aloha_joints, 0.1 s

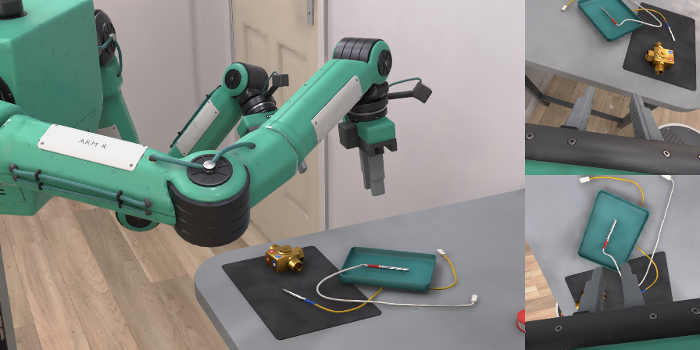R joints 79 9 -69 79 -109 101 38, 650 32 170, 10 4 -99, 46 -89 1, 21. L joints 5 14 13 135 56 -100 153, 475 234 107, 50 -58 -64, -75 -66 1, 45. Torso joints 586. Camera 744 -1282 730, -19 90 -38, 98 19 -3
[0.086, 0.252, 0.235, 2.360, 0.975, -1.751, 2.669, 0.40, 1.387, 0.163, -1.212, 1.385, -1.899, 1.768, 0.657, 0.19, 0.586]

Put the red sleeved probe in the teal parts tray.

[0.085, 0.251, 0.234, 2.360, 0.974, -1.750, 2.668, 0.40, 1.414, 0.167, -1.223, 1.382, -1.868, 1.770, 0.661, 0.19, 0.587]
